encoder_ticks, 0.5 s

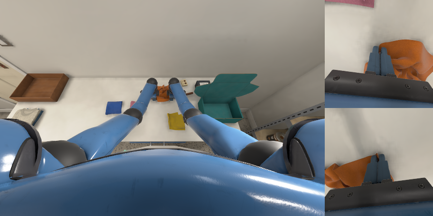R joints -14 34 48 0 -80 -75, 609 -83 13, 2 0 -100, -100 1 -2, 5. L joints -15 34 47 -1 -80 -75, 608 74 13, 3 0 -100, 100 0 3, 6. Torso joints 756. Base. Head 0 63. Camera 91 0 842, 46 0 -89, 0 -100 0
1886,2433,2590,2045,1135,1190,5,1874,2437,2583,2042,1140,1197,6,756,0,0,2048,2048,2764

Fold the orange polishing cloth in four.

1889,2453,2549,2045,1155,1188,1,1877,2457,2540,2042,1160,1195,2,755,0,0,2048,2048,2764
